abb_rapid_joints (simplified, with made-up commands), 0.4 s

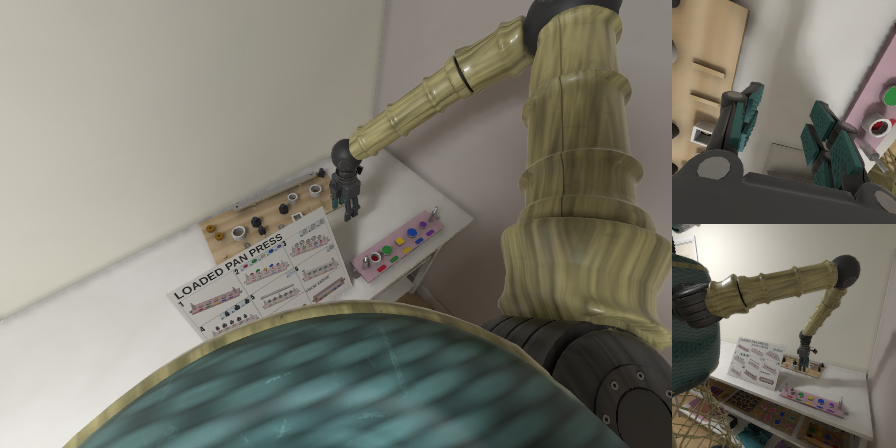R joints 112 39 32 110 -86 -44 -46, 666 -258 114, 0 0 -100, -96 -29 0, 55. Torso joints 833. Base. Head -20 54. Camera 119 -26 851, 55 -20 -81, -34 -94 0
MoveAbsJ [112.1,38.7,32.2,110.1,-86.2,-44.1,-46.0], v10, fine, tool0;
g_MoveTo 55.5;
Set_torso [832.8];
Set_base [0.0,0.0,0.0];
Set_head [-20.1,54.3];

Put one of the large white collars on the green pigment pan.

MoveAbsJ [105.8,33.0,38.2,95.1,-77.4,-46.7,-55.7], v300, fine, tool0;
Set_torso [833.7];
Set_base [0.1,0.0,0.0];
Set_head [-20.2,54.3];
